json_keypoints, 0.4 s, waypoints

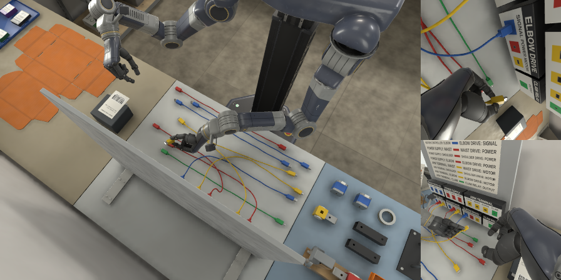R 415 -367 273, -1 61 -79, 96 23 17, 12, tips 15 27 124, 15 66 126, 6 43 74, -10 41 66, -21 40 59. L 498 -167 107, 34 -93 -12, -33 -23 92, 3, tips 15 -34 124, 16 -58 125, 7 -45 64, -10 -43 57, -22 -42 51. Base. Camera 739 180 1056, -31 -23 -92, -54 84 -3
{"right": {"points": [416.1, -440.5, 367.5, 399.0, -370.7, 270.0, 430.1, -363.1, 275.3], "thumb": [14.6, 27.4, 124.1], "index": [15.3, 66.4, 125.5], "middle": [6.2, 43.3, 74.2], "ring": [-10.0, 40.5, 66.1], "little": [-21.2, 39.6, 59.2]}, "left": {"points": [457.0, -54.5, 121.0, 493.8, -169.3, 117.5, 501.3, -163.9, 96.3], "thumb": [15.4, -33.5, 123.7], "index": [15.8, -58.3, 125.3], "middle": [6.9, -45.0, 63.7], "ring": [-9.7, -42.5, 56.7], "little": [-21.9, -41.6, 51.3]}, "base": [0.0, 0.0, 0.000]}

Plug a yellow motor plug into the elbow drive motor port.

{"right": {"points": [416.2, -440.5, 367.4, 399.0, -370.8, 269.9, 430.3, -363.2, 275.3], "thumb": [14.6, 27.0, 124.3], "index": [15.2, 66.5, 125.2], "middle": [6.0, 43.4, 74.4], "ring": [-10.1, 40.3, 65.4], "little": [-21.5, 39.6, 58.5]}, "left": {"points": [463.0, -54.9, 93.5, 526.2, -157.0, 101.9, 527.4, -156.0, 81.9], "thumb": [16.3, -39.7, 121.9], "index": [16.8, -50.8, 123.1], "middle": [6.9, -45.1, 63.7], "ring": [-9.9, -41.9, 57.0], "little": [-21.5, -41.6, 51.2]}}
